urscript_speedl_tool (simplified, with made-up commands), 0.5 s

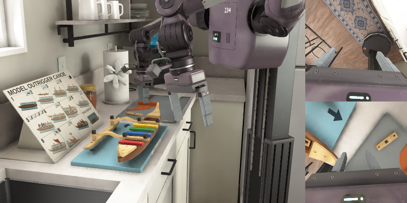R -43 376 1510, 0 100 -1, -41 1 91, 50. L 100 253 822, 21 98 -5, -52 16 84, 110. Base. Camera 487, 0 25 97, 100 0 0

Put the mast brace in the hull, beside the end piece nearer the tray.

right: speedl(in_tool([0.006, 0.157, 0.020, 0.00, 0.00, 1.22]), a=5)
right: rq_move(161)
left: speedl(in_tool([0.000, 0.001, 0.000, 0.00, 0.00, 0.00]), a=5)
left: rq_move(0)
set_base([0.000, 0.000, 0.000])
